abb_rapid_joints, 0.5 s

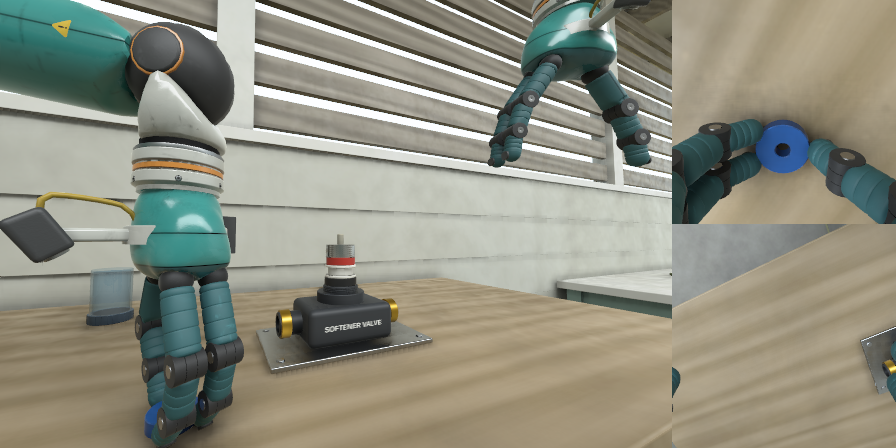R joints 142 85 -87 103 118 -103 -40, 458 -268 1074, 0 0 -100, 0 100 0, 126, tips 0 -75 146, 12 74 147, -12 74 147. L joints 121 63 -86 128 -82 78 138, 386 105 867, -1 0 -100, 67 74 0, 28, tips 0 24 145, 12 -21 147, -12 -22 146. Torso joints 380. Base. Camera 183 -4 981, 100 -4 5, -4 -100 0
T_ROB_R: MoveAbsJ [142.5,85.2,-87.0,103.1,118.0,-102.6,-39.7], vmax, fine, tool0;
T_ROB_R: g_MoveTo 126.1;
T_ROB_R: Set_thumb [0.0,-74.9,145.6];
T_ROB_R: Set_index [11.5,73.7,146.7];
T_ROB_R: Set_middle [-11.5,73.7,146.7];
T_ROB_L: MoveAbsJ [121.4,63.1,-86.2,127.8,-81.6,78.4,138.0], vmax, fine, tool0;
T_ROB_L: g_MoveTo 27.7;
T_ROB_L: Set_thumb [0.0,23.5,145.3];
T_ROB_L: Set_index [11.5,-20.9,146.5];
T_ROB_L: Set_middle [-11.5,-21.7,146.4];
Set_torso [380.3];
Set_base [0.0,0.0,0.0];

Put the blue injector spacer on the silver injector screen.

T_ROB_R: MoveAbsJ [142.5,85.3,-87.0,103.2,118.0,-102.6,-39.7], vmax, fine, tool0;
T_ROB_R: Set_index [11.5,73.6,146.8];
T_ROB_R: Set_middle [-11.5,73.6,146.8];
T_ROB_L: MoveAbsJ [123.6,63.4,-84.2,126.7,-78.0,80.5,137.0], vmax, fine, tool0;
T_ROB_L: g_MoveTo 9.3;
T_ROB_L: Set_thumb [0.0,9.0,139.8];
T_ROB_L: Set_index [11.5,-11.9,143.5];
T_ROB_L: Set_middle [-11.5,-10.3,142.7];
Set_base [-0.3,0.1,0.0];
